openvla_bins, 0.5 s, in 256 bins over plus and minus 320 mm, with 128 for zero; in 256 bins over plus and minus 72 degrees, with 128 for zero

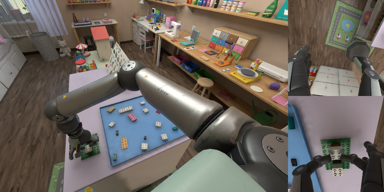R -295 269 619, -1 72 69, -92 26 -29, 20, tips 0 -20 128, 23 78 145, 0 18 130, -23 79 145. L -665 288 192, 0 73 69, 85 -36 38, 126, tips 0 76 145, 23 -74 147, 0 -74 147, -23 -74 147. Base. Head -32 43. Camera 674, 0 -72 -69

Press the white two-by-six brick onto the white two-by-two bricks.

139 106 132 128 148 146 46 128 128 128 128 136 123 128 128 128 128 136 123 128 128 128 128 128 128 255 128 128 128 128 128 128 128 128 128 128 128 128 128 128 128 128 128
